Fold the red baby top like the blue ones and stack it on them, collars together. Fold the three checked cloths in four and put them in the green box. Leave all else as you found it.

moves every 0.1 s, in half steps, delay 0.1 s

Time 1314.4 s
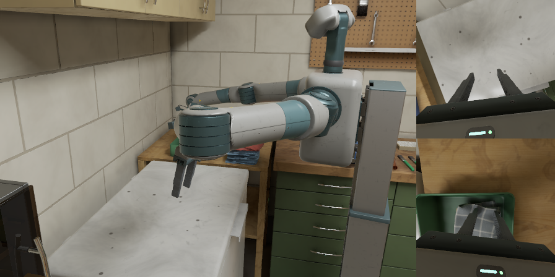C518 R471662724485599506538500593045e553577678 L479628508478597509540500592068e501550418

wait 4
R506496499
R506492499
R506484497
R506476497
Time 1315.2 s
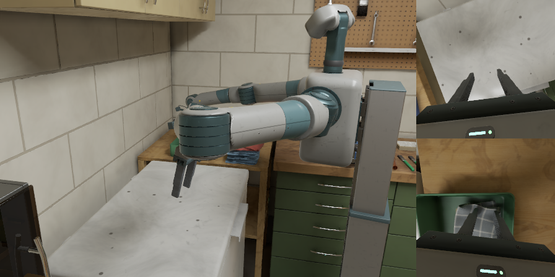C518 R471662724486599506538500593045e553577677 L479628508478597509540500592068e501551418

R508466497
R508458497
R510448496500502500500
R509442493500504502503
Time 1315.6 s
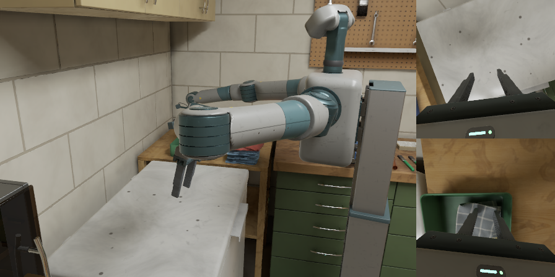C518 R472658724486599507538499593045e556574681 L479628508478597509540500592068e501551418

R510432488
R512428484500504502503
R513428480500506502500
R514434475500508502504
